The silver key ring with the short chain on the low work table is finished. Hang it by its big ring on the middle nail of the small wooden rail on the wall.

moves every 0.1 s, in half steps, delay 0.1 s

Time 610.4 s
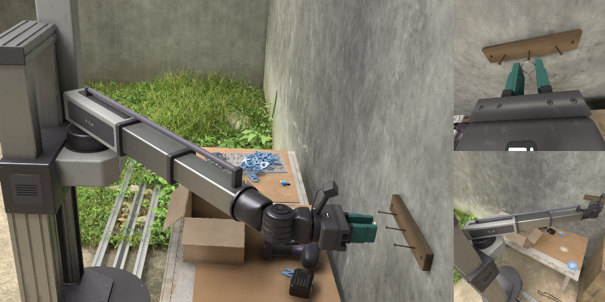C526 R582650473600502500500500400023e516649492

R527500499
R524502499
R523504500500500503500
R523508500501500504500
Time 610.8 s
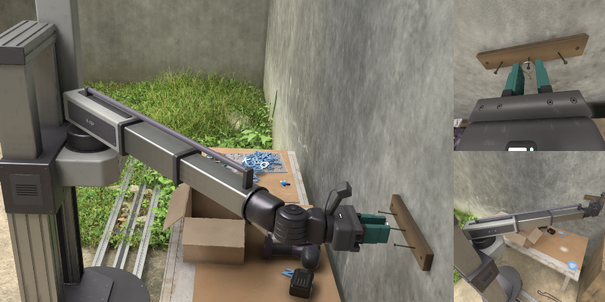C526 R587650473600502500500500400024e522649492

R520510500499500506500
R516510501499500506500
R513510500499500506500
R508508501501500504500
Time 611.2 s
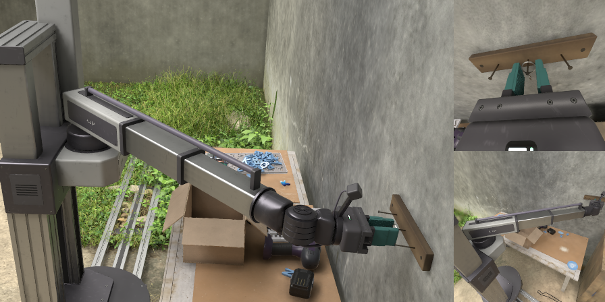C526 R592652473600505500500500400024e526649492

R506506501501500504500
hold
hold
hold
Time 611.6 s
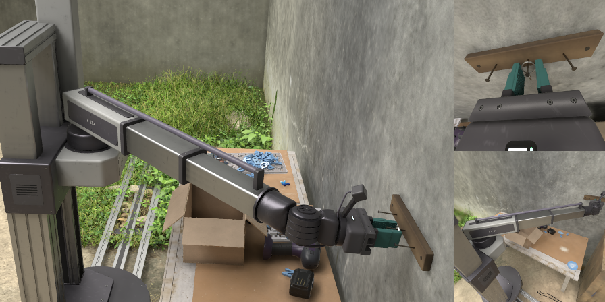C526 R593653473600508500500500400024e527649492

R500500500500500500524
hold
hold
hold
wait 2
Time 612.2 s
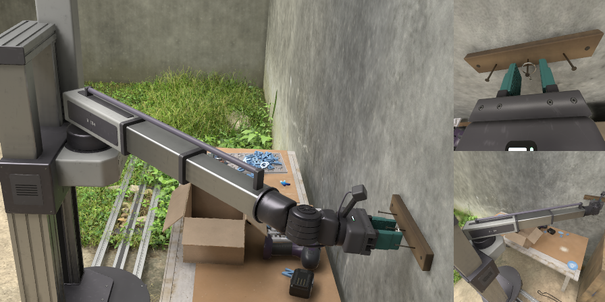C526 R593653473600508500500500400040e527649492

hold
hold
R492500499
R479500499
R462500499
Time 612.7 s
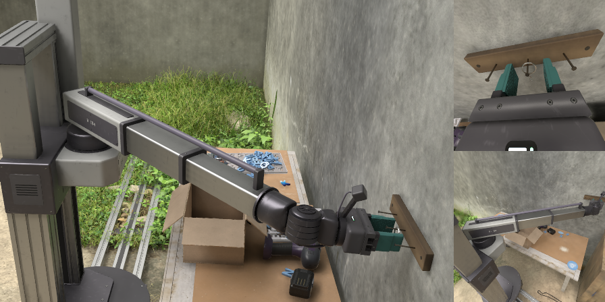C526 R593653473600508500500500400048e527649492

R444500500
R432500500
R422500500
R427500501
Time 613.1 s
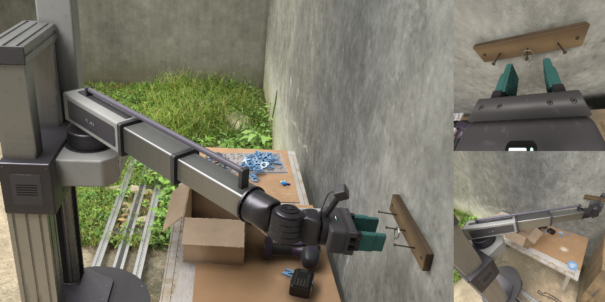C526 R583653473600508500500500400048e517649492

R442500500
R462500499
R482500499
hold
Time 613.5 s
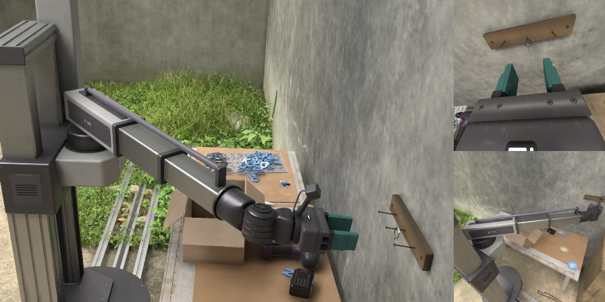C526 R570653473600508500500500400048e506649493

hold
hold
hold
hold
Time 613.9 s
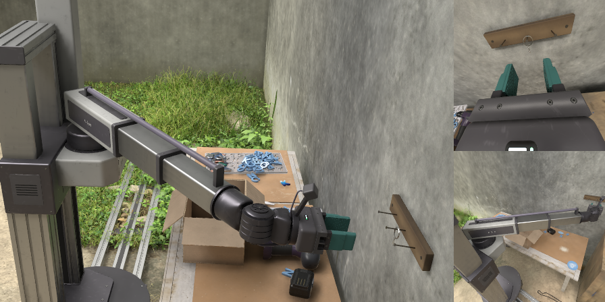C526 R569653473600508500500500400048e505649493

hold
hold
hold
hold
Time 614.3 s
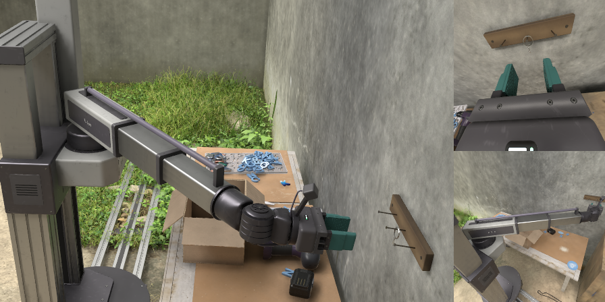C526 R570653473600508500500500400048e505649493

done
